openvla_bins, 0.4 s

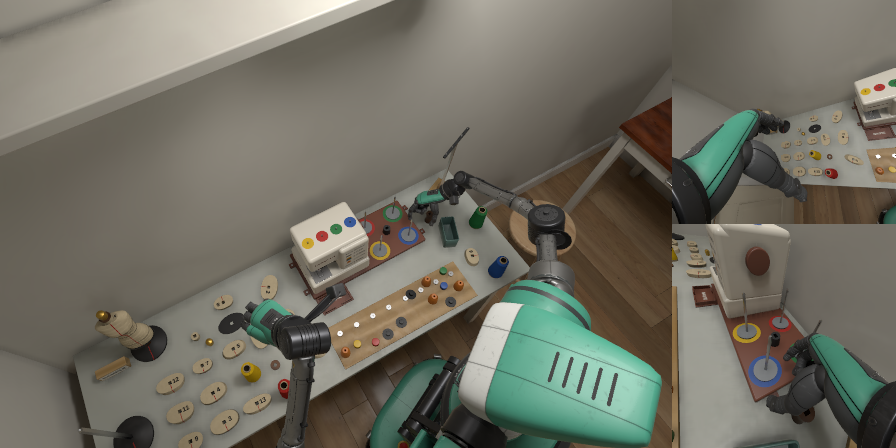R 309 -15 1610, -10 78 61, -94 -27 19, 41, tips 15 8 124, 15 85 126, 6 43 74, -10 40 66, -21 39 59. L -113 211 904, 4 48 88, 79 53 -32, 96, tips 15 12 123, 21 -106 124, 4 -106 125, -13 -107 122, -28 -104 102. Base. Camera 1507, -4 -48 -88

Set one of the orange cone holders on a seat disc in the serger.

170 152 89 125 102 80 114 128 128 128 128 128 128 128 128 128 128 128 128 128 128 128 128 128 128 128 128 128 255 128 128 128 128 128 128 128 128 128 128 128 128 128 128 128 128 128 128
